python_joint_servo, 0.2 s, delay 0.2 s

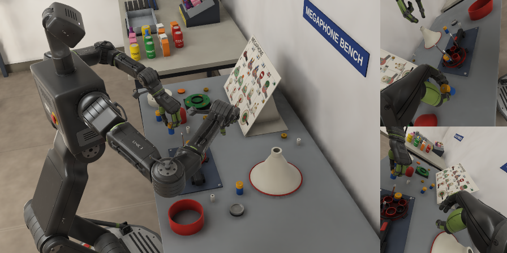R joints 26 77 -22 112 98 -53 -22, 449 -301 203, 13 15 -98, 69 69 20, 26, tips 16 26 125, 24 66 125, 6 67 126, -10 41 66, -21 39 60. L joints 69 35 -89 116 60 -51 17, 382 -4 79, -1 -1 -100, -38 93 0, 19, tips 16 -29 124, 23 -63 125, 6 -63 126, -10 -42 57, -22 -42 51. Torso joints 456. Base. Camera -288 -1356 1163, 40 70 -59, 84 -54 -8
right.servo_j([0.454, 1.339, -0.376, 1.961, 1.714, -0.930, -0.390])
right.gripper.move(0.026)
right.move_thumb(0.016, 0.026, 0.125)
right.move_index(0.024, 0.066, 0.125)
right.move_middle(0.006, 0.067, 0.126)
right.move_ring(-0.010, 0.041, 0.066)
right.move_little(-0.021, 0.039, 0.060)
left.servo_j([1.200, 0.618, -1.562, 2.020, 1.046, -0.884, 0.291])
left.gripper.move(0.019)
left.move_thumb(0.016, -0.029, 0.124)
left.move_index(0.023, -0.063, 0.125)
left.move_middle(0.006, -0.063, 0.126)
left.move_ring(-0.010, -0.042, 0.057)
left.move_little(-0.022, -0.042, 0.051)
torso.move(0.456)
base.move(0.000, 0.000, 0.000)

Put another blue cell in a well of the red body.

right.servo_j([0.454, 1.340, -0.375, 1.959, 1.716, -0.931, -0.392])
right.move_thumb(0.015, 0.025, 0.125)
right.move_ring(-0.010, 0.040, 0.065)
left.servo_j([1.343, 0.407, -1.462, 2.103, 0.970, -1.193, 0.768])
left.gripper.move(0.003)
left.move_thumb(0.017, -0.045, 0.119)
left.move_index(0.022, -0.055, 0.123)
left.move_middle(0.006, -0.054, 0.122)
left.move_ring(-0.010, -0.043, 0.056)
left.move_little(-0.021, -0.041, 0.052)
